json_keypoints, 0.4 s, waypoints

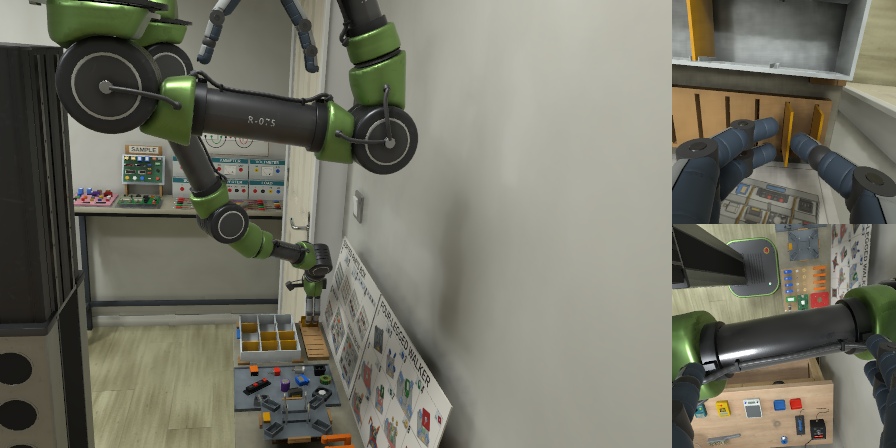R 274 -202 1619, 0 0 -100, 100 0 0, 126, tips 0 -75 146, 12 74 147, -12 74 147. L 495 498 844, 0 0 -100, 0 100 0, 10, tips 0 14 145, 12 -13 146, -12 -13 146. Base. Camera 235 -981 1625, 20 93 -30, 98 -18 8
{"right": {"points": [274.3, -202.0, 1738.8, 201.0, -202.0, 1619.0, 347.1, -202.0, 1618.7], "thumb": [0.0, -74.8, 145.6], "index": [11.5, 73.6, 146.7], "middle": [-11.5, 73.6, 146.7]}, "left": {"points": [494.3, 498.1, 963.9, 494.6, 512.7, 843.8, 494.7, 482.8, 843.9], "thumb": [0.0, 14.0, 145.0], "index": [11.5, -13.0, 146.5], "middle": [-11.5, -13.1, 146.2]}, "base": [0.0, 0.0, 0.000]}

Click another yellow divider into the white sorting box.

{"right": {"points": [274.2, -201.5, 1738.8, 201.0, -201.6, 1618.9, 347.1, -201.6, 1618.7]}, "left": {"points": [494.0, 498.5, 955.0, 494.5, 512.6, 835.0, 494.6, 483.7, 835.1], "thumb": [0.0, 13.3, 145.1], "index": [11.5, -11.0, 146.4], "middle": [-11.5, -11.6, 146.1]}, "base": [0.1, -0.1, 0.000]}
